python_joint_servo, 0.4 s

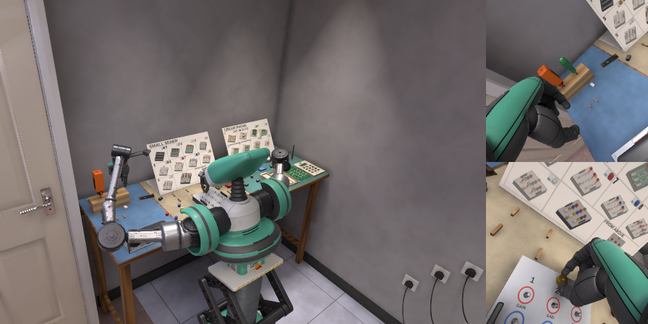R joints 124 53 -114 118 62 -64 77, 544 -155 49, 2 2 -100, 100 -5 2, 5, tips 12 32 124, 16 59 126, 7 45 63, -10 43 56, -22 42 51. L joints 109 74 -55 107 90 -97 22, 473 329 291, 0 0 -100, -99 17 0, 18, tips 15 -24 125, 15 -70 125, 7 -43 74, -10 -40 66, -21 -39 60. Torso joints 187. Base. Camera -785 764 1065, 66 -60 -45, -63 -77 8
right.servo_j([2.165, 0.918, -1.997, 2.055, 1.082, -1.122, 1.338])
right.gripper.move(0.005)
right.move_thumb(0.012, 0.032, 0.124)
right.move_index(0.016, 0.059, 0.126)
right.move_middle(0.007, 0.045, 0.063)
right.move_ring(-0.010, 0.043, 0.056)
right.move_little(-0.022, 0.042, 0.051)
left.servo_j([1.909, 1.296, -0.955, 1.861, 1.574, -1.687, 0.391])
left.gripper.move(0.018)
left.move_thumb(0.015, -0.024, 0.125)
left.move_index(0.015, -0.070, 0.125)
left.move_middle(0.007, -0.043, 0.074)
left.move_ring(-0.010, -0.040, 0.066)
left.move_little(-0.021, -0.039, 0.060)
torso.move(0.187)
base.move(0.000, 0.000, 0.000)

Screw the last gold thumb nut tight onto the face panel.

right.servo_j([2.166, 0.911, -1.989, 2.047, 1.100, -1.130, 1.328])
right.gripper.move(0.000)
right.move_thumb(0.019, 0.049, 0.119)
right.move_index(0.019, 0.043, 0.119)
right.move_ring(-0.011, 0.043, 0.056)
right.move_little(-0.021, 0.041, 0.052)
left.servo_j([1.908, 1.299, -0.955, 1.863, 1.576, -1.686, 0.391])
left.move_middle(0.007, -0.044, 0.074)
left.move_ring(-0.010, -0.041, 0.066)
